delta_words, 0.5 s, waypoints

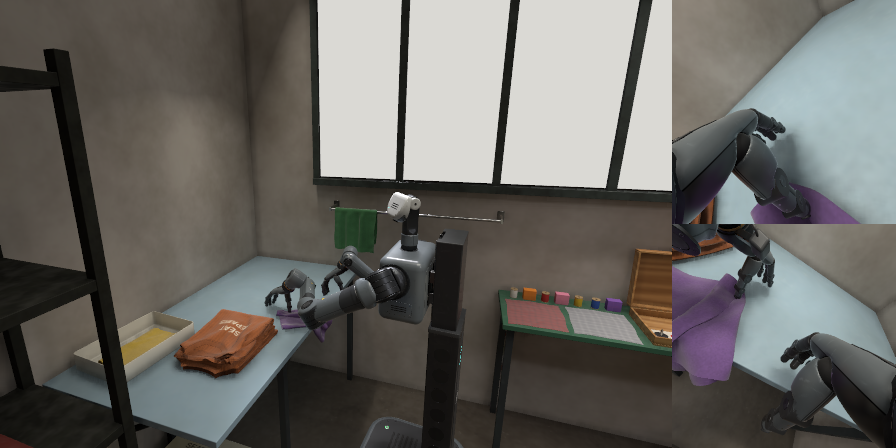R -18 820 1736, 9 98 -16, -90 15 41, 80, tips 16 -2 124, 28 94 124, 6 95 125, -17 95 121. L -279 855 1665, -8 100 4, 82 9 -57, 96, tips 17 11 122, 29 -106 123, 6 -107 125, -18 -107 121. Base. Camera 1680, 0 26 97, 100 1 0

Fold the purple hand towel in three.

R right 0 tipaway 0t500500500i500500500m500500500r500500500 L left 20 down 2 away 18 tipaway 0t501497501i500500501m500500500r500500500 B500500500
